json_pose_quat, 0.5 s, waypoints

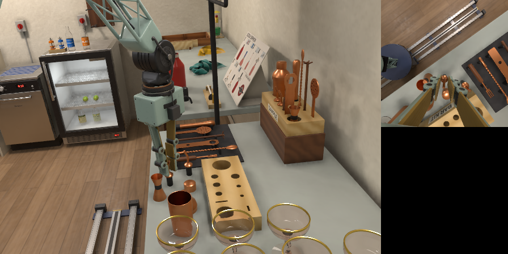R 678 117 71, 0 0 -100, 100 8 0, 23. Camera 123 -583 613, 62 66 -43, 69 -71 -8
{"arm": {"position": [0.678, 0.117, 0.071], "rotation": [0.001, -0.677, -0.736, -0.001], "gripper": 0.023}}

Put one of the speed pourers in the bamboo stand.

{"arm": {"gripper": 0.002}}
